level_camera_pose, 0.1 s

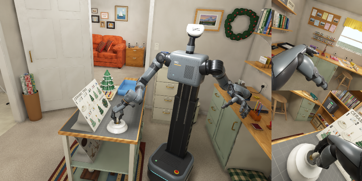R -101 761 1129, 0 100 2, -95 0 -30, 14, tips 12 31 122, 25 62 124, 6 60 124, -13 56 121. L 607 498 899, -75 46 -48, -43 22 88, 96, tips 17 13 122, 29 -106 123, 6 -107 125, -18 -107 121. Base. Camera 836, 2 41 91, 100 -5 0
R475690532500600502405500470014t500500500i500500500m500500500r500500500 L652625475425546452457522588096t500500500i500500500m500500500r500500500 B500500500

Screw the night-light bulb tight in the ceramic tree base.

R475691532501600502404501471016t501499500i500502500m500502500r500503500 L652624475425546452457522588096
